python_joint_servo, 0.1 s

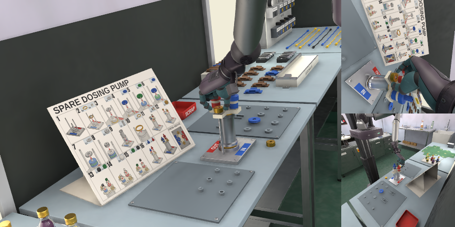R joints -58 83 -36 110 27 -24 9, 491 48 968, 9 -50 -86, 98 17 1, 20, tips 16 23 125, 16 71 126, 7 45 63, -10 43 56, -22 42 51. Torso joints 975. Base. Camera -12 1119 1369, 50 -80 -32, -86 -49 -13
arm.servo_j([-1.007, 1.446, -0.622, 1.925, 0.474, -0.418, 0.165])
arm.gripper.move(0.020)
arm.move_thumb(0.016, 0.023, 0.125)
arm.move_index(0.016, 0.071, 0.126)
arm.move_middle(0.007, 0.045, 0.063)
arm.move_ring(-0.010, 0.043, 0.056)
arm.move_little(-0.022, 0.042, 0.051)
torso.move(0.975)
base.move(0.000, 0.000, 0.000)

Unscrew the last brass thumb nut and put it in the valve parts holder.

arm.servo_j([-1.233, 1.645, -0.896, 1.736, 0.838, 0.245, 0.372])
arm.gripper.move(0.019)
arm.move_index(0.016, 0.070, 0.126)
arm.move_middle(0.007, 0.045, 0.065)
arm.move_ring(-0.010, 0.042, 0.057)
arm.move_little(-0.022, 0.041, 0.052)
